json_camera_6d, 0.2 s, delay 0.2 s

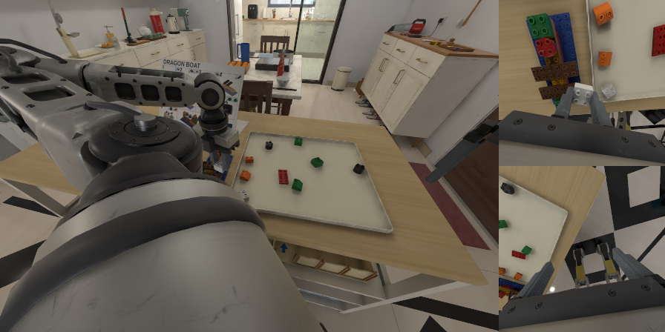R 307 50 208, 0 71 70, 47 62 -63, 110. L -84 -7 494, 0 72 70, 86 35 -37, 31. Base. Head 62 44. Camera 444, 0 -71 -70
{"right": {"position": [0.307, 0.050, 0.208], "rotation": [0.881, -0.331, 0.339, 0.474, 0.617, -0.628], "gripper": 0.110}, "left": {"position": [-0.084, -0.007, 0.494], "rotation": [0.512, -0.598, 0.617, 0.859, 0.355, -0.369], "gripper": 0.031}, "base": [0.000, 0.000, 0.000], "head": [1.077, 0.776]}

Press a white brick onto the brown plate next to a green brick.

{"right": {"position": [0.307, 0.050, 0.208], "rotation": [0.881, -0.331, 0.338, 0.474, 0.617, -0.629], "gripper": 0.110}, "left": {"position": [-0.136, 0.001, 0.507], "rotation": [0.169, -0.684, 0.709, 0.986, 0.122, -0.117], "gripper": 0.000}, "base": [0.000, 0.000, 0.000], "head": [1.074, 0.775]}
